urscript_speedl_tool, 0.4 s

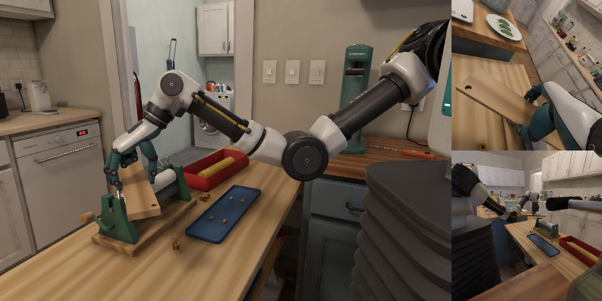R -204 251 588, 0 100 0, -92 0 -39, 51, tips 15 13 124, 23 80 126, 7 80 125, -10 43 56, -22 42 51. Base. Camera 1243, 0 29 96, 100 0 0

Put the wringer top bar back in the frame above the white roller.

speedl(in_tool([-0.119, -0.030, -0.009, -0.01, 0.00, 0.68]), a=5)
rq_move(158)
set_thumb([0.000, 0.000, 0.000])
set_index([0.000, 0.000, 0.000])
set_middle([0.000, 0.000, 0.000])
set_ring([0.000, 0.000, 0.000])
set_little([0.000, 0.000, 0.000])
set_base([0.000, 0.000, 0.000])
